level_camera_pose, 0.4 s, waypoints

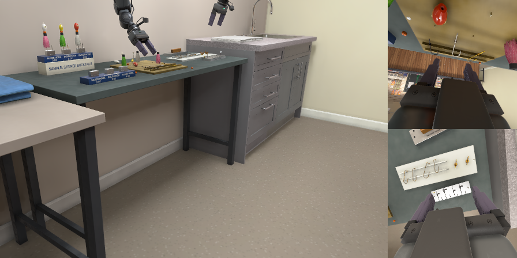R 140 57 2113, -27 94 21, 61 0 80, 94. L -222 192 1621, 61 71 -35, 50 0 86, 62. Base. Camera 1099, 1 35 94, 100 -3 0
R535514778473594521561500580094 L445548655561571465550500586062 B500500500

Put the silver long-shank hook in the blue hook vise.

L449556652561571464550500586022
